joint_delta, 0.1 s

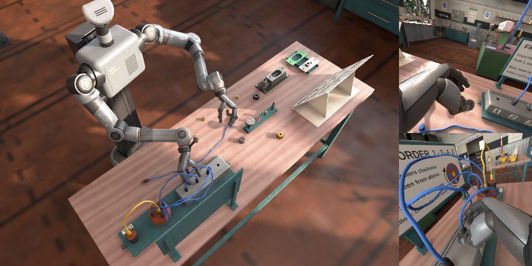R joints 29 6 -31 70 -41 -83 148, 700 -171 966, 79 -4 -61, -3 -100 2, 34, tips 17 21 124, 26 72 124, 6 72 124, -13 40 67. L joints 25 56 -37 110 34 -38 92, 652 149 1045, 25 -71 -66, -95 -32 -1, 32, tips 17 -23 124, 26 -71 125, 6 -71 125, -13 -41 67. Torso joints 734. Base. Camera 1113 -618 2282, -35 42 -83, 79 61 -3

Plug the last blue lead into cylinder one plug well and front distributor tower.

R476500496540489483489499t500501500i500500500r500500500 L513521488511496455488501t500500500i500500500m500500500r500500499 B500500500
